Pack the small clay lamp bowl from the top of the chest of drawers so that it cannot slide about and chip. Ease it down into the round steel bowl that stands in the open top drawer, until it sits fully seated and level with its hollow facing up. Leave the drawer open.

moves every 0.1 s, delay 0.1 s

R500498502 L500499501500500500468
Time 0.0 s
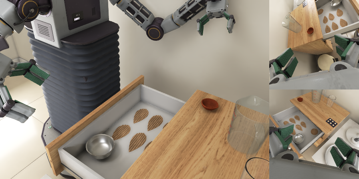C535 R442582358574567509499515401112e344601414 L587588484481568429418529550112e534616565

L499500498500497501500e500501503
L497503493500493502500e499503508
L494507487499489504500e497506511
L493510481499486505500e495507511
L492511478499484506500e493509505
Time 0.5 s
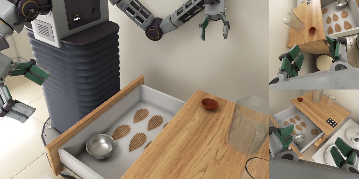C535 R442582358574567509499515401112e344601414 L585592478489567426410525536080e533618569

L492512477499483507500e489511497
L492512477499482507500e487513491
L492512477500482506500e486512488
L492511478500482506500e486511487
L492511478499482506500e485509487
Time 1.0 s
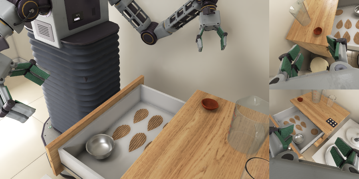C535 R442582358574567510499515401112e344601414 L581599464505566425401513505080e526625565

L491511478499483506500e486509486
L491512478500483506500e486508484
L492512477500482506500e487506484
L492511477499482506500e495501491
L492511478499482506500e503497498
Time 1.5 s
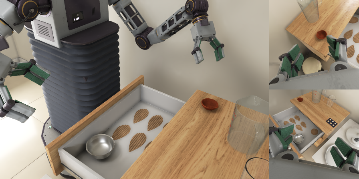C535 R442582358574567509499515401112e344600414 L576606451521567429404501472080e519628559

L492512479500482506500e509493499
L492511478500483506500e510490497
L492512478499483507500e510489494
L492511478499483507500e509489490
L492512479500483506500e506490485
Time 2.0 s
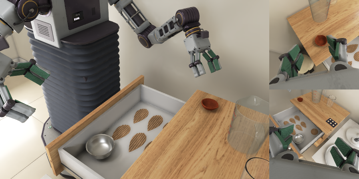C535 R442582358574567509499515401112e344601414 L572613439535571439419490442080e524623556

L492509482499485505500e505490485
L493507486499488504500e506489488
L496504492499493503500e505491492
L499501498500497501500e502495496
L500498501
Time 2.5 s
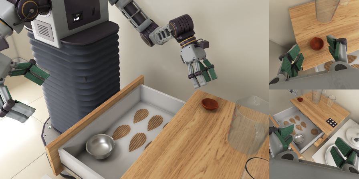C535 R442582358574567509499515401112e344600414 L570617432541573446432485428080e526619552

hold
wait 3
L499497502
hold
hold
L501499501500499501460
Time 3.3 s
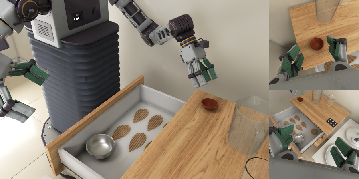C535 R442582358574567509499515401112e344600414 L569617432541573446432485428080e526619552

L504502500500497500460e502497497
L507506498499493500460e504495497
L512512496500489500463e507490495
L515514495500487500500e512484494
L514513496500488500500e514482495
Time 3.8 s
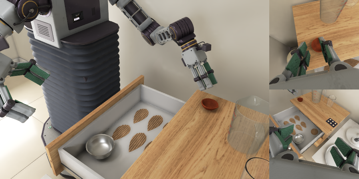C535 R442582358574567509499515401112e344600414 L573621430547573451442485420030e530615550

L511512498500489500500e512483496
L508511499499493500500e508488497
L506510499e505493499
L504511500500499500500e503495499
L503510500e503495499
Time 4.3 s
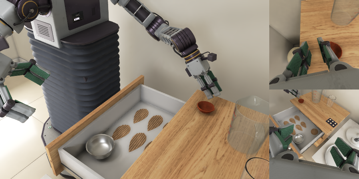C535 R442582358574567509499515401112e344601414 L579629428554573458453484413030e534609549

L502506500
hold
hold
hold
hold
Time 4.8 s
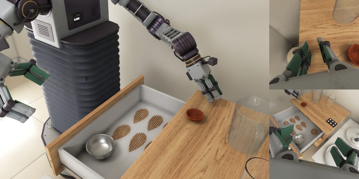C535 R442582358574567509499515401112e344601414 L579631428554573458454485413030e535609550

L498486500500504500500e507490501
L495476496500508500500e514480502
L484477484499512500500e515474496
L473489473500514500500e506481487
L470497469500513500500
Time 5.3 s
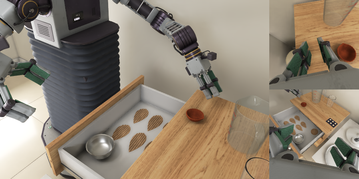C535 R442582358574567509499515401112e344601414 L573624421547573450440485421030e540600548

L472502471500512500500
L480507481500508500500
L488510490499504500500
L493512495
L496512498
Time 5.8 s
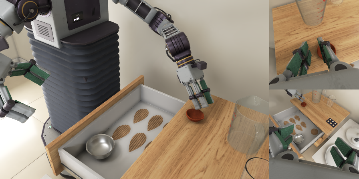C535 R442582358574567509499515401112e344601414 L563629411540573445431485429030e536601542

L497508499
L499502501
hold
hold
L500498501500500500470
hold
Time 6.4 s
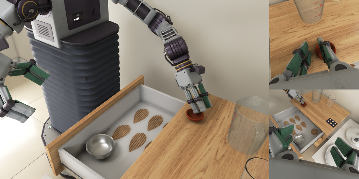C535 R442582358574567509499515401112e344601414 L563631410540573445431485429030e536602542

hold
hold
hold
hold
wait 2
L496487501500504500500
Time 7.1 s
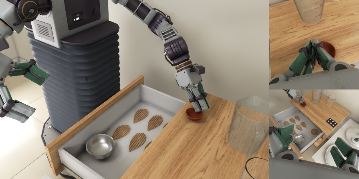C535 R442582358574567509499515401112e344601414 L563631410540573445431485429004e535602542

L490477499500509500500
L478476497500514500500
L466482494501517499500
L455488491500518499500
L448495489500519499500
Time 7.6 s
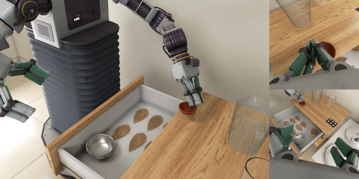C535 R442582358574567509499515401112e344601414 L551622408528573438417486446004e537599543

L445499489500519499500
L445498489500520500500
L445498490501520500500
L445498490501519499500
L445499490500518499500
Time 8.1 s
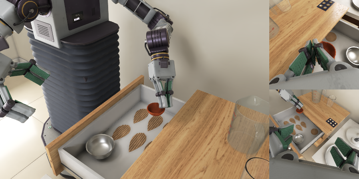C535 R442582358574567509499515401112e344601414 L522622402506573432403488479004e534600537

L445501490500518500500
L446505490500518500500
L449510491500519499500
L454516492500519499500
L461521494500519499500
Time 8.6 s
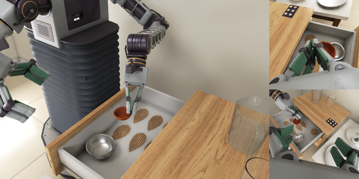C535 R442582358574567509499515401112e344601414 L493626396484574435401490513004e527601529

L465529495500519500500
L469535496500518500500
L474538497500515499500
L480536498500511499500
L486532499
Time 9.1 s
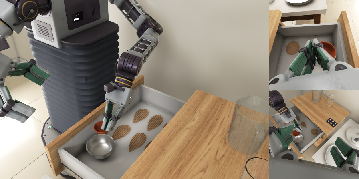C535 R442582358574567509499515401112e344600414 L476644393465575443410491543004e518605523

L492524500500501500500
L497513501
hold
hold
hold
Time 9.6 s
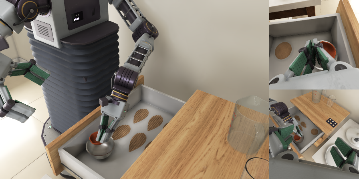C535 R442582358574567509499515401112e344600414 L473654392464575444411491546004e515608523

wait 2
L500500502
L500503502
L500505502
L499504501
L499503501
